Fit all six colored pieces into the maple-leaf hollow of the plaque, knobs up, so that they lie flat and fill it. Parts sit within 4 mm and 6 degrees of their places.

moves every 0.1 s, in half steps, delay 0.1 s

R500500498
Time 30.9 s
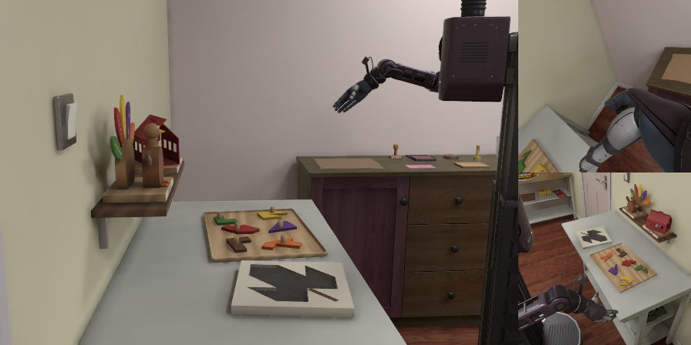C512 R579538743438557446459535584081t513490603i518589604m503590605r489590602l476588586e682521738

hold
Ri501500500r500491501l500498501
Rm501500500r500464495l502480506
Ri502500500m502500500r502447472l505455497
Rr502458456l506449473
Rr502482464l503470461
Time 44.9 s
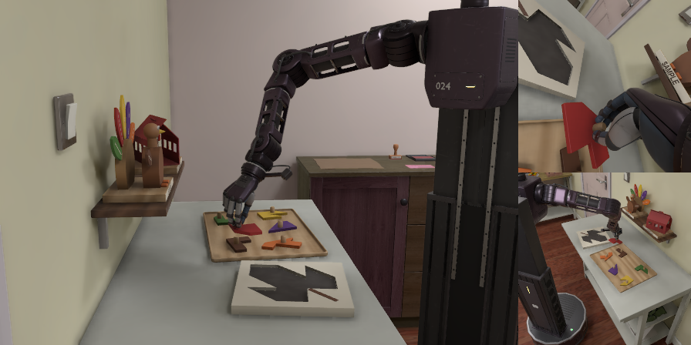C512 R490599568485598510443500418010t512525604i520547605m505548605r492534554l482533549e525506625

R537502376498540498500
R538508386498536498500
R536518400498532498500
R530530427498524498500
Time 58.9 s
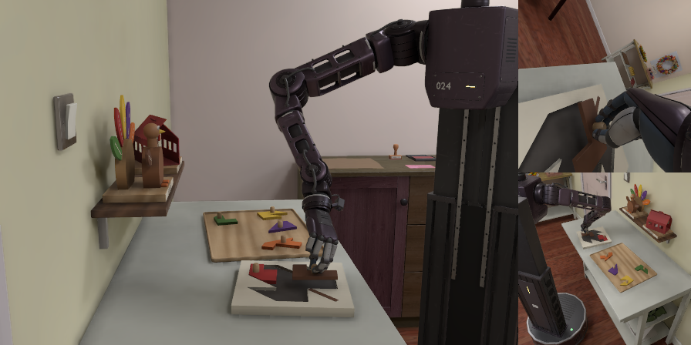C512 R533607517470595489536501407010t513527605i520548606m506551606r492534553l483533548e522519589

R502504502498498502500
R501508504497496505500
R501514504497496505500
R500514502497498505500
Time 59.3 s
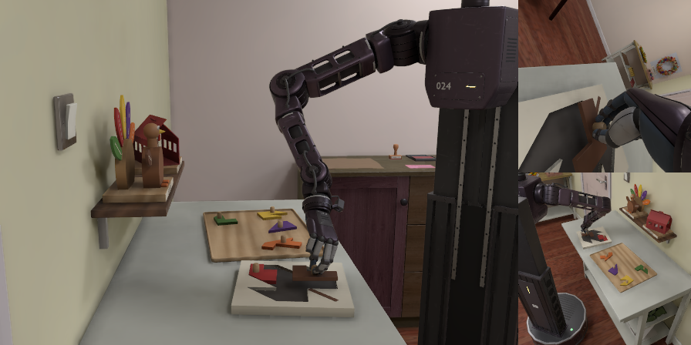C512 R533608517469594488537500407010t513527605i520548606m506551606r492534553l483533548e522520589

R502516502
R502514500
R502512500
R502512500
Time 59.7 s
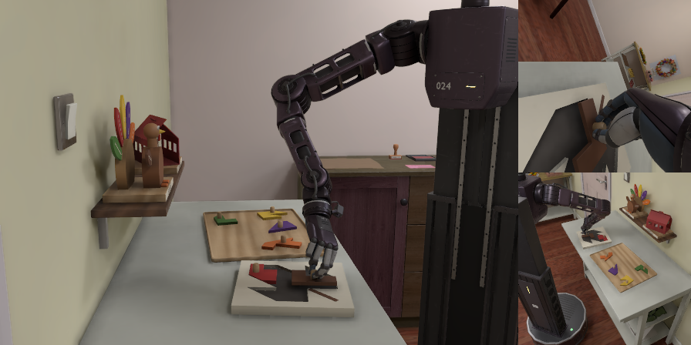C512 R533611518467594486538500408010t513527605i520548606m506551606r492534553l483533548e523523590

R504512499t499503500m499499499
R504512497
R504508497
R504506497
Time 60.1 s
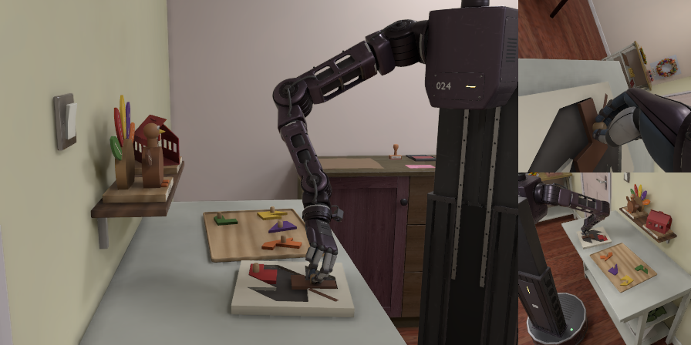C512 R533613517467593486538500408010t512527605i520548606m505551605r492534553l483533548e524525590

hold
hold
R502502500
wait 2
R502500500t501502499i500499500
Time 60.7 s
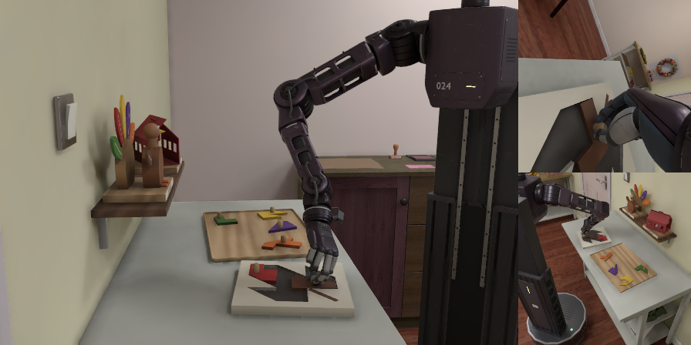C512 R533614517467593486538500408010t511526605i520548605m505551605r492534553l483533548e525526590

R502498500t501500500i500501500m500500501
R502496500t500498500i500502500m500502500
R502490500t500496500i500505500m500505500
R500474500t500490500i500511500m500510500r500500501
R497458505500502500500t501493500i500510500m500507500l500500501
R481452521500518500500r500500502e481462525
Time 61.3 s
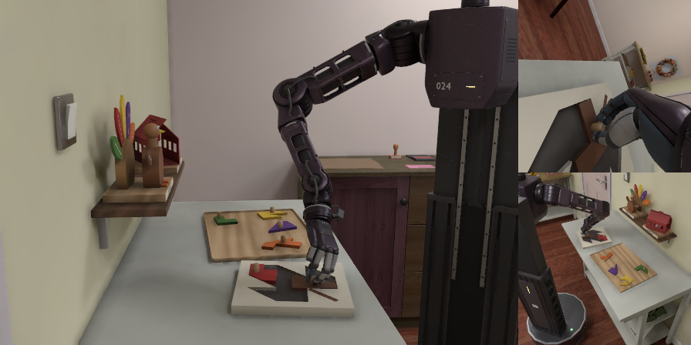C512 R533612517467593486538500408020t511522605i520553605m505556605r492534553l483533548e524524590

R465456539502534498500t501500499l500500501
R450470560502552498500l500500501
R444482573500560498500
R441494583500566498500
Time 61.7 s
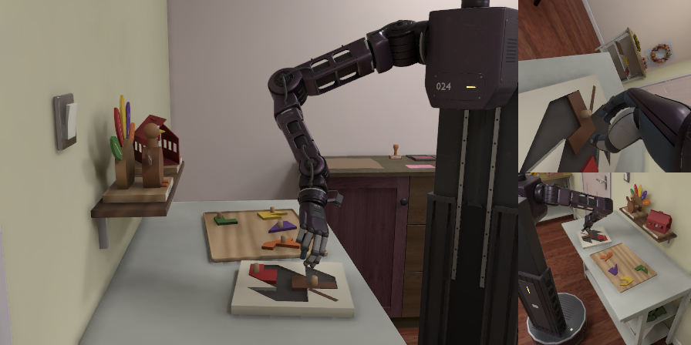C512 R527604524466594493521500402029t513518604i520560605m505560605r492534555l482533550e521518597

R445498584500566498500
R450500586500566498500
R454500587500566498500e509492549
R458500591499566496500e508488545
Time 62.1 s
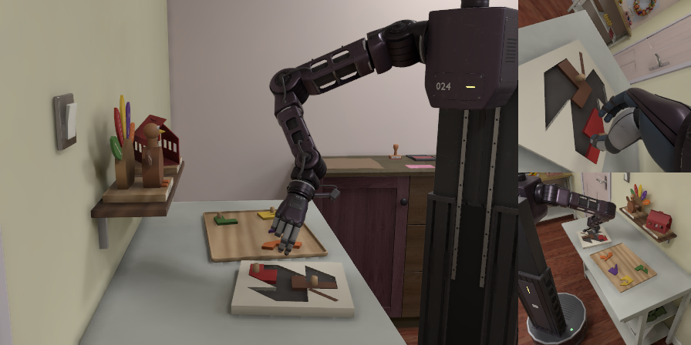C512 R517603540468594507478500402029t513518604i520560605m505560605r492534555l482533550e523519610

R464498590499566496500e508486541
R470498591500564498500e508486541
R475500594500566498500
R479500596498566498500
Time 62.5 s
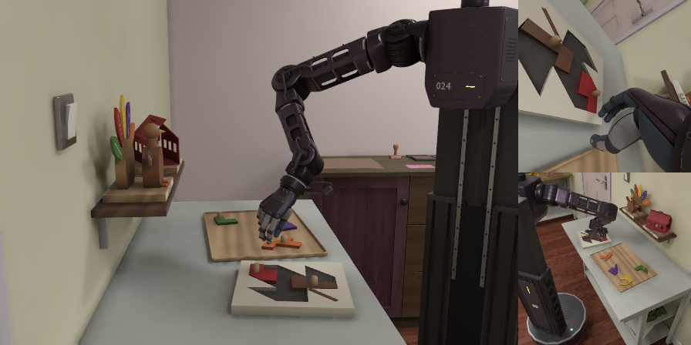C512 R510603557476595518440500420029t513518604i520560605m505560605r492534555l482533550e525516618

R483500595498566498500
R489500596498566498500
R495498596498566498500
R499498595498566500500
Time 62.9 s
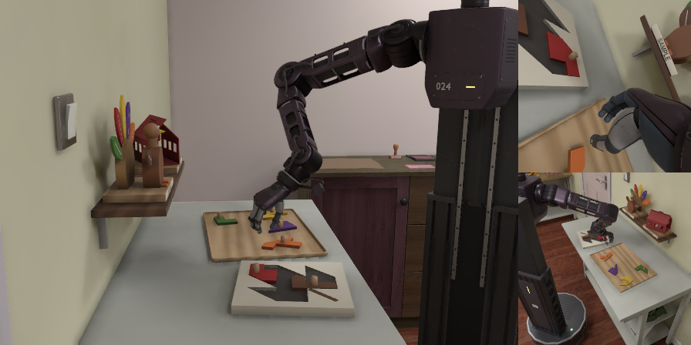C512 R506604576487596525412500452029t513518604i520560605m505560605r492534555l482533550e527514625

R505498592498566500500
R509500594498566500500
R513500591498566500500
R519500592498566500500
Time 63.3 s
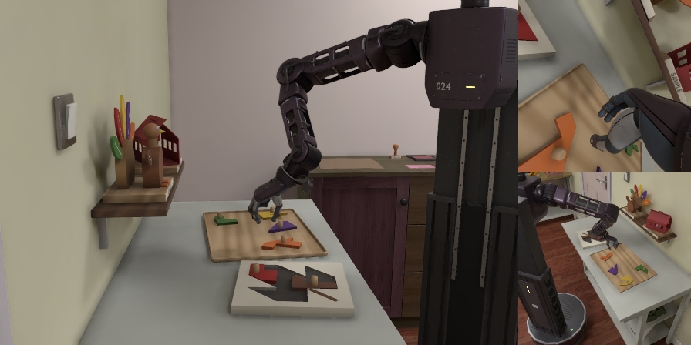C512 R507603594498597526400500493029t513518604i520560605m505560605r492534555l482533550e529511630

R523500590498566500500
R528500587498566500500
R530502585498564500500
R532510572498558500500
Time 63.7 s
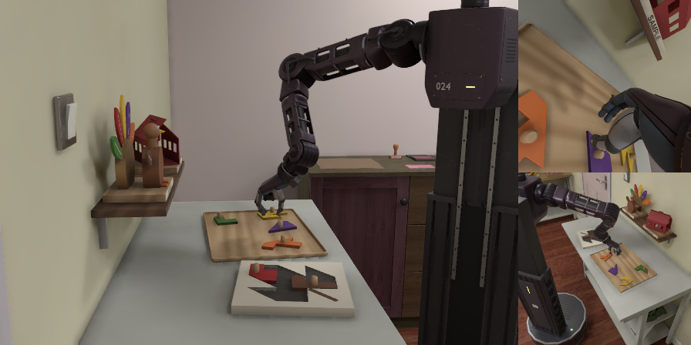C512 R511604611508597523407500536029t513518604i520560605m505560605r492534555l482533550e530508635

R529518561498550500500
R524530541498536500500
R513536522500520500500
R507528509
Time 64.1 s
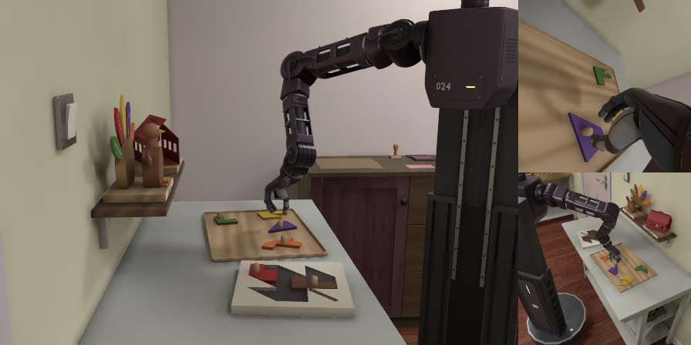C512 R517607623515597517423500564029t513518604i520560605m505560605r492534555l482533550e531507636

hold
R502500500500500500500
hold
hold
hold
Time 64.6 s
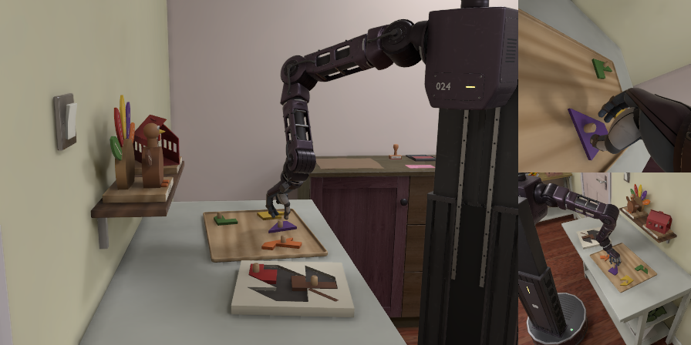C512 R518610624515597516426500567029t513518604i520560605m505560605r492534555l482533550e532510636

hold
R500500498
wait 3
R502508498t500504500i500495500m501495500e497506492
R502518498e496514486
R500526498t500504500i500495500m500495500
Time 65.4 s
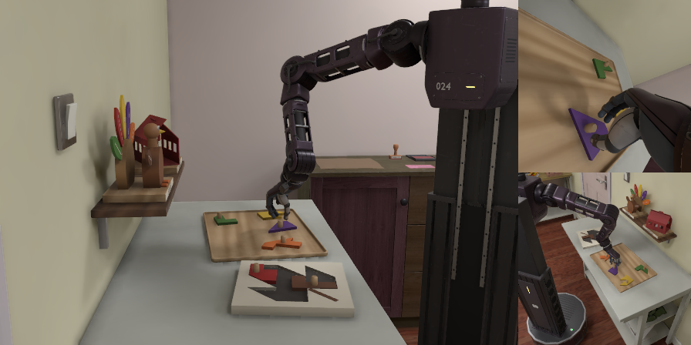C512 R518611624515597516426500567024t513520604i520557605m505557605r492534555l482533550e531510635

R500524498t500504500i500495500m500495500
R502520498i500495500m500495500
R502514498500502502500t500503500i500494500m500495500
Rt500503500i500494500m500495500
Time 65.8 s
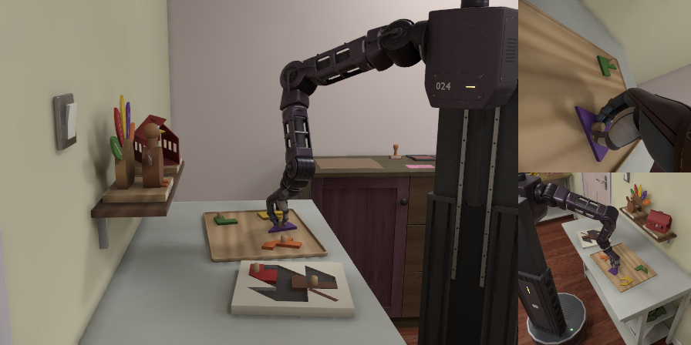C512 R517616624515597516426500567014t513525604i520551606m506551605r492534555l482533550e531513633

Rt500504500i500494500m500495500
Rt500499500i500495500m500499500
Rt500502499i500499499m500499499l500500499
Rr500500499
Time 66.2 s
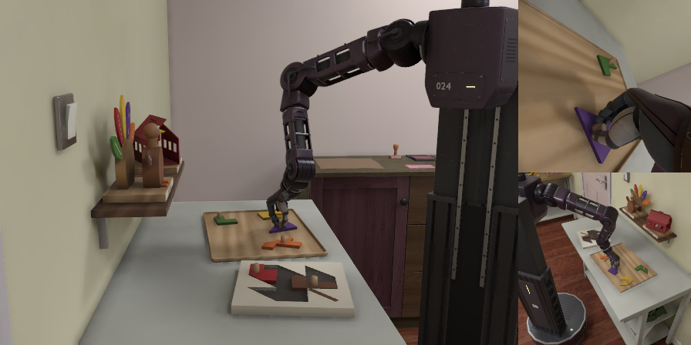C512 R517616624515598516426500567010t513524605i520546606m506548606r492534555l482533550e531514632

Rr500500498
Rl500500499
R500490500
R500470498
R497444494500496500500
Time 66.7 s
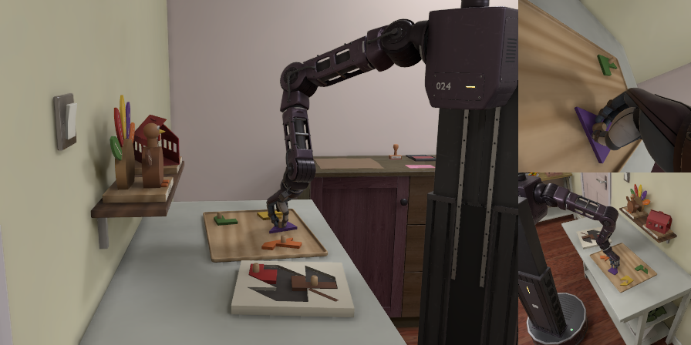C512 R518616624515598516426500567010t513525604i520548605m506548605r492534554l482533549e531514633

R496424488500486500500
R493422477500472500500
R491440463500454500500
R487464453500442500500
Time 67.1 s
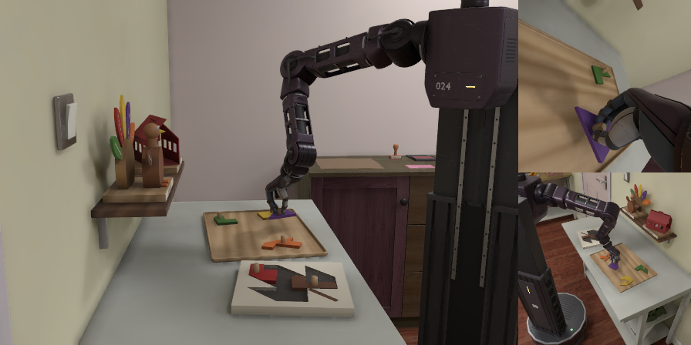C512 R517604622513598517421500561010t513525604i520548605m506548605r492534553l482533548e531505637

R487484449500434500500
R487496447500432500500
R490500447502432500500
R492500445500432500500
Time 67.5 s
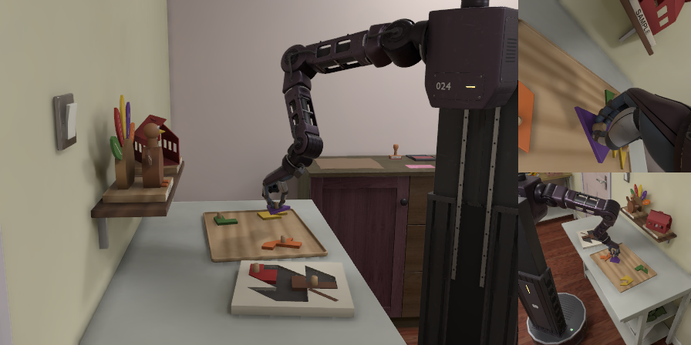C512 R514599614506597522403500525010t513525604i520548605m506548605r492534553l482533548e532502639

R492500445500432500500
R494500446500434500500
R496500446500434500500
R498498446500432500500
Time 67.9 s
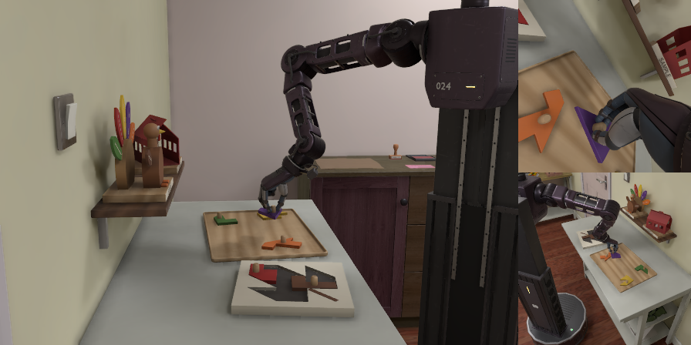C512 R511600604496597523402500482010t513525604i520548605m506548605r492534553l482533548e532503639

R499498448498432500500
R501498447498432500500
R501500447500434500500
R502500445500434500500
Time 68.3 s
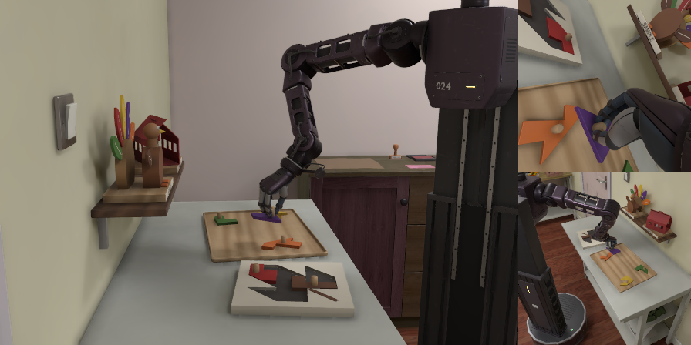C512 R511600594487597519419500442010t513525604i520548605m506548605r492534553l482533548e532502639

R504498445500432500500
R507498447498432500500
R509498446500434500500
R511500446500434500500
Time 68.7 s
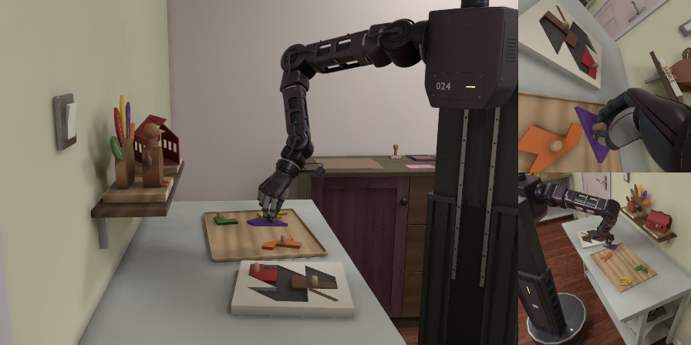C512 R511600584480597511451500413010t513525604i520548605m506548605r492534553l482533548e532502638

R511498446500432500500
R511500448498432500500
R513498448498432500500
R517498445500432500500
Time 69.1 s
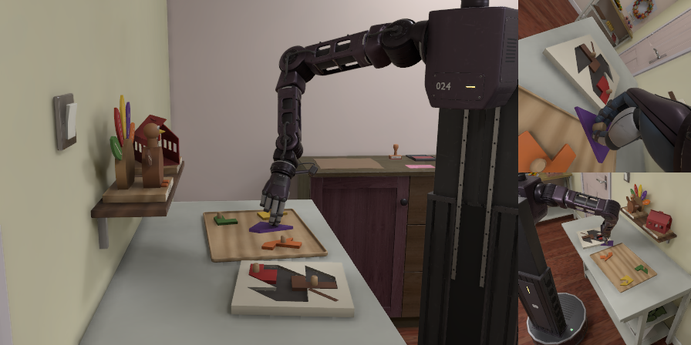C512 R513600574477597502493500400010t513525604i520548605m506548605r492534553l482533548e530504636

R517496445500432500500
R515498447500432502500e470496442
R517500451500432500500
R522500453502432500500
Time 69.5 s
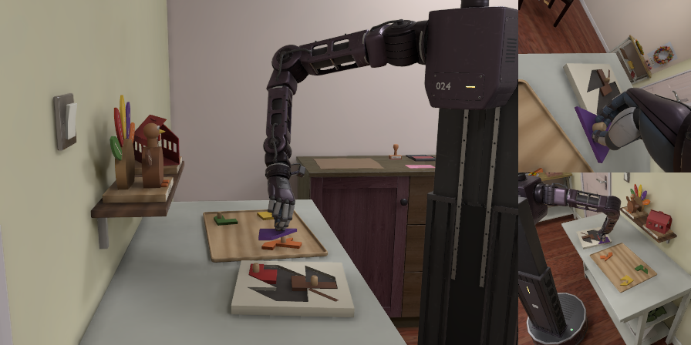C512 R515600564478597491536500407010t513525604i520548605m506548605r492534553l482533548e524503626

R523498450500434500500
R523498450500434500500
R526498452500432500500
R528498452500432500500
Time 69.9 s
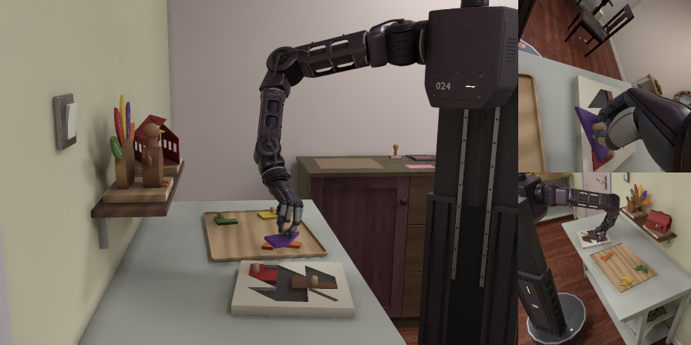C512 R519600555484597483572500431010t513525604i520548605m506548605r492534553l482533548e520505615

R528500454500432500500
R530500453500434500500
R530498453500434500500
R532498455500434500500
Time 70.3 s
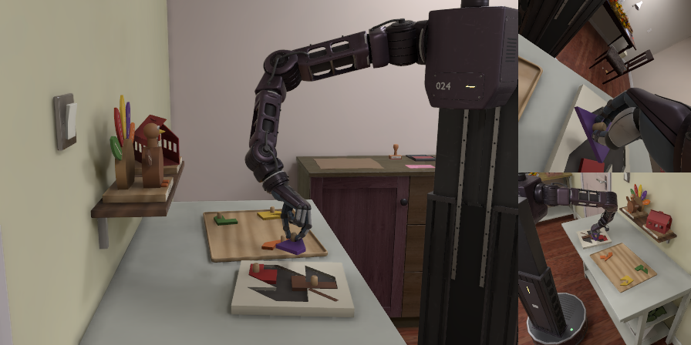C512 R524600546493597477595500469010t513525604i520548605m506548605r492534553l482533548e518507601

R534500455500432500500
R535508459500436500500
R531518465500444500500
R525530474500458500500
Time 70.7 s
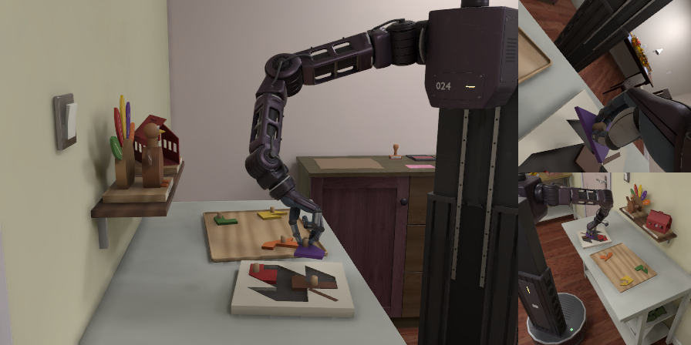C512 R530600537503597476599500511010t513525604i520548605m506548605r492534553l482533548e519510586

R516538484500474500500
R509534493500488500500
R506520499
hold
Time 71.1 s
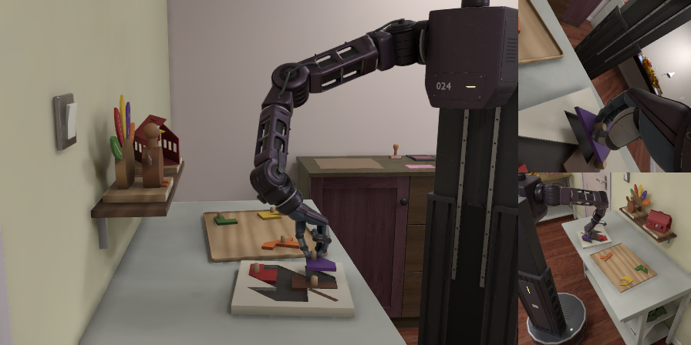C512 R533606534508597478595499531010t513525604i520548605m506548605r492534553l482533548e522516576

R502500500498500502500
R502498500
hold
hold
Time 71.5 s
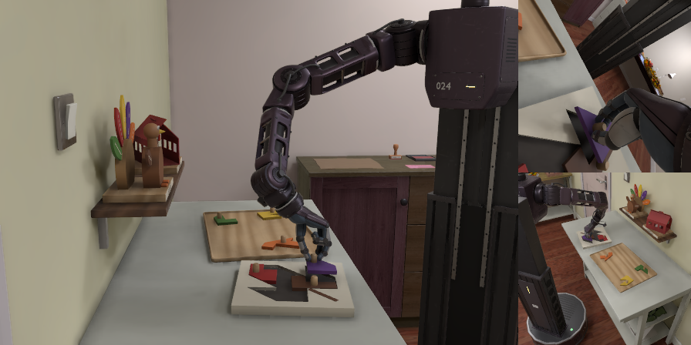C512 R534607534508597477595500532010t513525604i520548605m506548605r492534553l482533548e523516576

hold
hold
hold
R502498502
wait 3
R500504500500500498500
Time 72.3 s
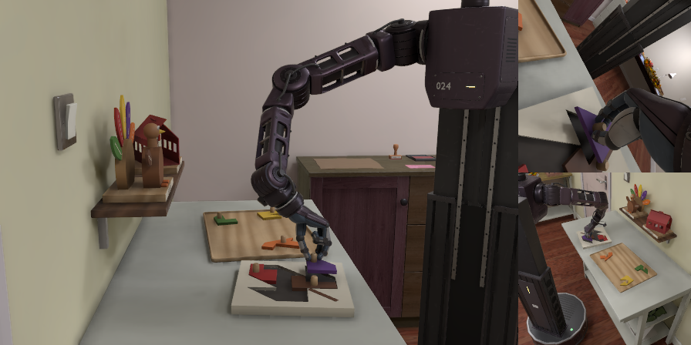C512 R534607534508597477595500532010t513525604i520548605m506548605r492534553l482533548e522516576

R498510502499502496500
R500518502499502494500
R501522504
R502516502498500498500
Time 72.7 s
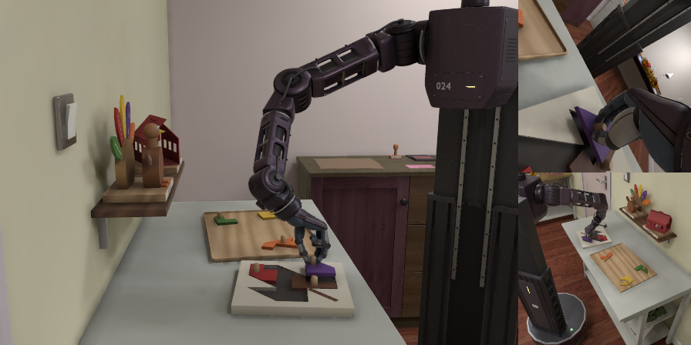C512 R533610534510597476595498531010t513525604i520548605m506548605r492534553l482533548e523518576

hold
hold
hold
R502500500
R502502498
